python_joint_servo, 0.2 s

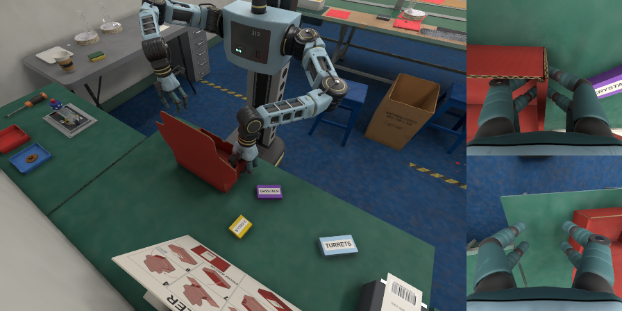R joints 113 31 -110 88 -64 75 143, 516 -97 934, 1 17 -99, 4 99 17, 52, tips 19 -35 131, 19 34 131, -19 34 131, -19 -34 131. L joints 77 47 -78 84 -104 85 126, 568 262 831, 14 0 -99, 1 100 1, 5, tips 19 8 128, 19 -14 128, -19 -14 129, -19 7 128. Torso joints 602. Base. Camera 968 498 1489, -51 -36 -78, -56 83 -1
right.servo_j([1.972, 0.542, -1.927, 1.528, -1.125, 1.317, 2.497])
right.gripper.move(0.052)
right.move_thumb(0.019, -0.035, 0.131)
right.move_index(0.019, 0.034, 0.131)
right.move_middle(-0.019, 0.034, 0.131)
right.move_ring(-0.019, -0.034, 0.131)
left.servo_j([1.339, 0.819, -1.361, 1.467, -1.818, 1.481, 2.198])
left.gripper.move(0.005)
left.move_thumb(0.019, 0.008, 0.128)
left.move_index(0.019, -0.014, 0.128)
left.move_middle(-0.019, -0.014, 0.129)
left.move_ring(-0.019, 0.007, 0.128)
torso.move(0.602)
base.move(0.000, 0.000, 0.000)

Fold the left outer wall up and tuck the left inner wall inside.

right.servo_j([1.920, 0.375, -1.925, 1.331, -1.126, 1.341, 2.464])
right.gripper.move(0.053)
right.move_thumb(0.019, -0.034, 0.131)
right.move_index(0.019, 0.035, 0.131)
right.move_middle(-0.019, 0.033, 0.131)
left.servo_j([1.339, 0.819, -1.361, 1.467, -1.817, 1.481, 2.199])
left.gripper.move(0.008)
left.move_thumb(0.019, 0.010, 0.128)
left.move_index(0.019, -0.016, 0.128)
left.move_middle(-0.019, -0.016, 0.129)
left.move_ring(-0.019, 0.009, 0.128)
